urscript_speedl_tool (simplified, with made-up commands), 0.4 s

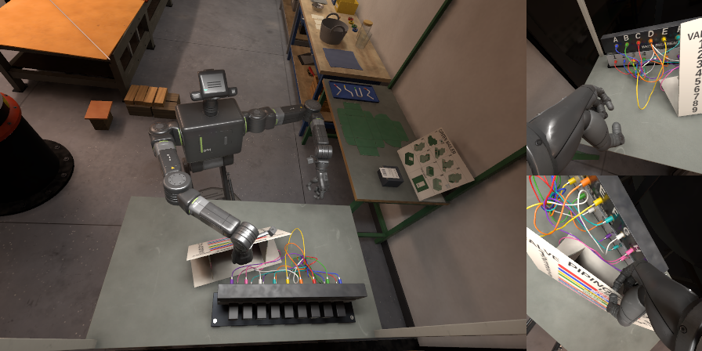R 58 955 313, -20 79 58, 27 61 -74, 0, tips 18 36 107, 20 50 106, 6 45 63, -10 42 56, -22 41 51. L 397 1002 607, -31 93 -19, -52 0 85, 15, tips 17 -26 107, 18 -68 108, 7 -43 74, -10 -40 66, -22 -39 60. Base. Camera 2057, 12 81 57, 99 -15 0

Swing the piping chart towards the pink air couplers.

right: speedl(in_tool([0.000, 0.021, -0.016, 0.00, 0.00, 0.00]), a=5)
right: rq_move(255)
right: set_thumb([0.000, 0.000, 0.000])
right: set_index([0.000, 0.000, 0.000])
right: set_middle([0.000, 0.000, 0.000])
right: set_ring([0.000, 0.000, 0.000])
right: set_little([0.000, 0.000, 0.000])
left: speedl(in_tool([0.000, 0.000, 0.000, 0.00, 0.00, 0.00]), a=5)
left: rq_move(216)
left: set_thumb([0.000, 0.000, 0.000])
left: set_index([0.000, 0.000, 0.000])
left: set_middle([0.000, 0.000, 0.000])
left: set_ring([0.000, 0.000, 0.000])
left: set_little([0.000, 0.000, 0.000])
set_base([0.000, 0.000, 0.000])
